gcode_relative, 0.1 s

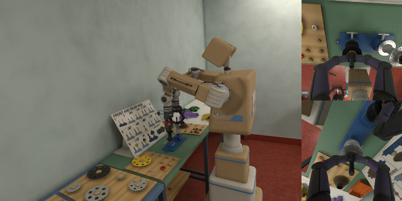R 403 -56 942, 0 0 -100, 87 49 0, 13, tips 0 -15 130, 0 14 130. L 403 73 934, 0 0 -100, 7 -100 0, 13, tips 0 15 130, 0 -14 131. Base. Camera -198 1174 1426, 54 -81 -20, -84 -53 -11

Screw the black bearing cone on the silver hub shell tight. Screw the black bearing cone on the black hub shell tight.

T1 G91 G1 X0.4 Y0.3 Z0.2 A0.0 B0.0 C-0.2 S20.7
T1 M100 (index) 0.0 1.3 0.0
T2 G91 G1 X0.5 Y0.1 Z-0.1 A0.0 B0.1 C-0.2 S21.0
T2 M100 (thumb) 0.0 1.4 0.1
